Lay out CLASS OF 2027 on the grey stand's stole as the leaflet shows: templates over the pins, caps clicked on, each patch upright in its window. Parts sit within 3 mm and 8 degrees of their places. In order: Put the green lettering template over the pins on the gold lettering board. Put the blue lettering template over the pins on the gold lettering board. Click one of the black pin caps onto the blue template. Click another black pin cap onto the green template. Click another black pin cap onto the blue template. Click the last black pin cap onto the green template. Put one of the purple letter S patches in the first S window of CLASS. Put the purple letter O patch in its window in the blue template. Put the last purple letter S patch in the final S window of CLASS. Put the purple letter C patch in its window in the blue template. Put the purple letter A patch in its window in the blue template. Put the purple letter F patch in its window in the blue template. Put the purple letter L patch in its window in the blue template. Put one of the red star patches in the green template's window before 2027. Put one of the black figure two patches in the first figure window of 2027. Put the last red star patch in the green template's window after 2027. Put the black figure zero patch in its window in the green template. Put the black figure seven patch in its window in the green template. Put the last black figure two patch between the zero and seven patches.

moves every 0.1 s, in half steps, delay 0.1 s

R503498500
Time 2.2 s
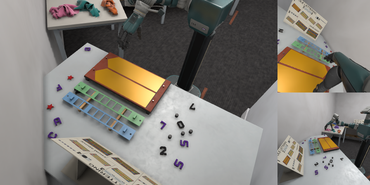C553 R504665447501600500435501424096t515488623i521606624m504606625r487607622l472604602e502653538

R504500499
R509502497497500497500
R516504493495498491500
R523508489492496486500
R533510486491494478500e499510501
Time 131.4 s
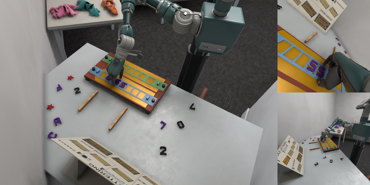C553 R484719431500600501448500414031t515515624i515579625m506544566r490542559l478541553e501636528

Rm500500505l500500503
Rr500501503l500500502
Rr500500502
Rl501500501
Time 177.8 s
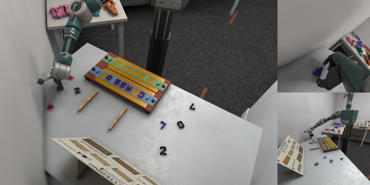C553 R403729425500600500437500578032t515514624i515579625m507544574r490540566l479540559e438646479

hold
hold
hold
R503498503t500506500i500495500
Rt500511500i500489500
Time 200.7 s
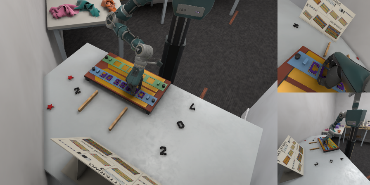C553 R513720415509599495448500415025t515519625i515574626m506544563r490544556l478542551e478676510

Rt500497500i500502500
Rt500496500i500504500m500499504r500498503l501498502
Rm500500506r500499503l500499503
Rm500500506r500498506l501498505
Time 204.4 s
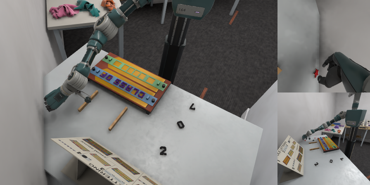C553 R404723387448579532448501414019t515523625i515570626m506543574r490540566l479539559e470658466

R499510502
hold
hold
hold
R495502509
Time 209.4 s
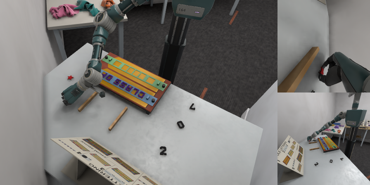C553 R420730401446578530451500413010t514529625i516564626m507544567r490541560l479540554e466663486

Rt500497500i500503500
Rt501495500i500506500m500500502r500500502l500500502
Rt501497500r499500503l500498503
Rm500500502r499500503
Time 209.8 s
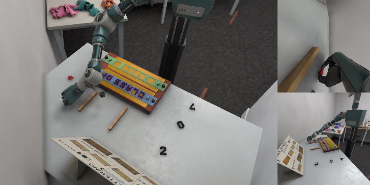C553 R420730401446578530451500413018t515524625i516569626m507544568r490541561l479540555e466663486

Ri499500500m500499505r500500502l500499503
Rr500500502
Rr500500502
hold
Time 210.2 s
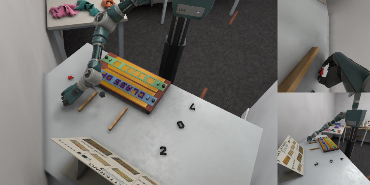C553 R420730401446578530451500413019t515523625i515571626m507543573r490541564l478539558e466663486

Rr500499501l501500501
Rr500499501
hold
hold
R502500501
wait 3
R502488501
R502478501
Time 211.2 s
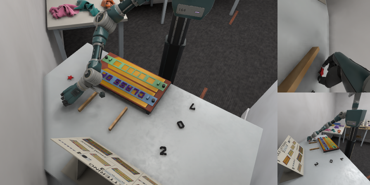C553 R420730401446578530451500413019t515523625i515570626m507543574r490540566l479539560e466662486

R503476503
R503478503498500499500
R500482503495500491500
R500488503489502478500
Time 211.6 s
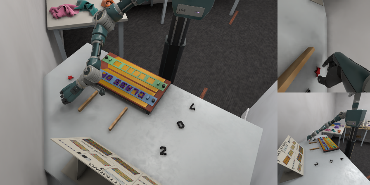C553 R420726401447579530451499413019t515523625i515570626m507543574r490540566l479539560e465661487

R496490505481502463500
R495488506473502451500
R494488508469502446500
R495488506469502446500e477466531
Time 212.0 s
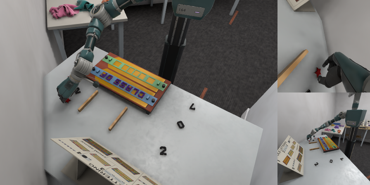C553 R420725401472595517449500414019t515523625i515570626m507543574r490540566l479539560e461657492

R495488503475500458500
R495490503482500472500
R499492504491500485500
R500490503497502495500
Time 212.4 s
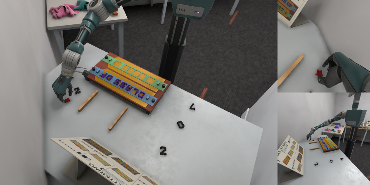C553 R419723401500600501449500414019t515523625i515570626m507543574r490540566l479539560e457651498

hold
hold
hold
R503510503500496500500
R503522503500494500500
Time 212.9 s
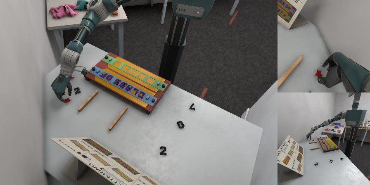C553 R419722401500600500449500414019t515523625i515570626m507543574r490540566l479539560e457651497

R503528503499494502500
R503526505499494502500
R505520504
R503514503
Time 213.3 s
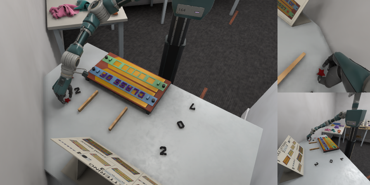C553 R419728401500600500452500412019t515523625i515570626m507543574r490540566l479539560e458653497

hold
hold
R503498503t500504500i500496500
Rt500509500i501490500
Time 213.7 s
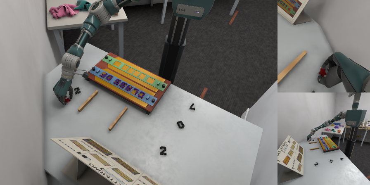C553 R419730401500600500453500412018t515523625i515570626m507543574r490540566l479539560e459654496

Rt500503499i500496499
Rt500508498i501492498m499500499r500500499l500501499
Rt501511497i502489497m500500497r500500497l500500497
Rt501513497i502488497l501500497
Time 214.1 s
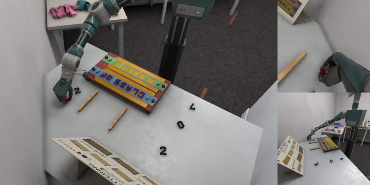C553 R419730401500600500453500412009t515529624i516563625m506543573r490540565l479539559e459654496

Rm500500497r500500497l501500497
Ri501490497m500500497r500500497l501501497
Rm500500497
Rm500500497r500500497l500500498
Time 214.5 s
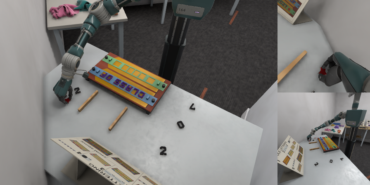C553 R419730401500600500453500412008t515530624i516562625m507543570r490540561l479539555e459654496

Rm500500497l500500498
R503496503m500500497r500501497l500500498
R503488503
R503478503m500501498l500501499
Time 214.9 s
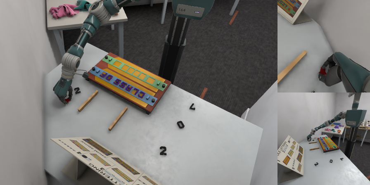C553 R419730401500600500453500412008t515530624i516562625m507544566r490540558l479540553e459654496

R503466503
R506456502m500501498r500501499l500501499
R516438506500494500500
R532422511501484498500
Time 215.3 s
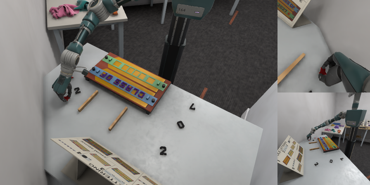C553 R419722402500600500453500412008t515530624i516562625m507545563r490541557l478541551e456649500

R560430521501474498500r499501499l500501500
R587454530500464497500
R602478537498460496500
R606492538498458496500
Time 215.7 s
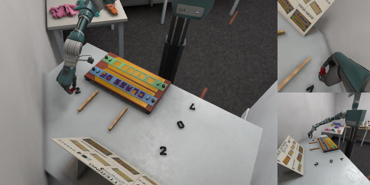C553 R431710405500600500469500405008t515530624i516562625m507545563r490542556l478542551e452639507

R609500538501458496500
R609500535501458496500
R608500535501458496500
R609500538501460496500
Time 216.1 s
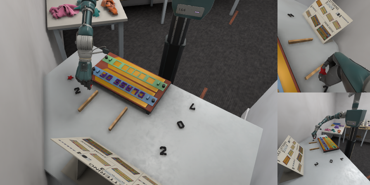C553 R456709414503600500503500400008t515530624i516562625m507545563r489542556l478542551e449628513

R609500538501460496500
R609500538501458496500
R607500537501458496500
R607500537501460496500
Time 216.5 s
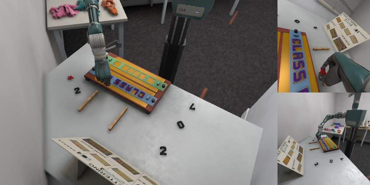C553 R476709420505600502529501404008t515530624i516562625m507545563r489542556l478542551e449625514

R610500536501460496500
R610500536503458497500
R608500535503458497500
R608500535503460497500
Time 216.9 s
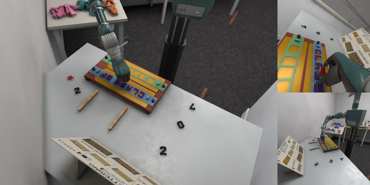C553 R498710428506600505557500418008t515530624i516562625m507545563r489542556l478542551e450630514

R608500535503460497500
R606500535503462497500
R601508534501470498500
R591518531501478498500
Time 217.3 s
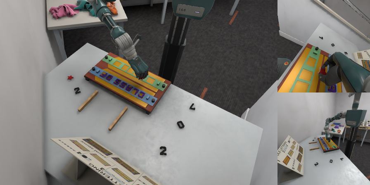C553 R523710436506599508580500440008t515530624i516562625m507545563r489542556l478542551e455647510

R560528521
R528530510
R509522505
hold
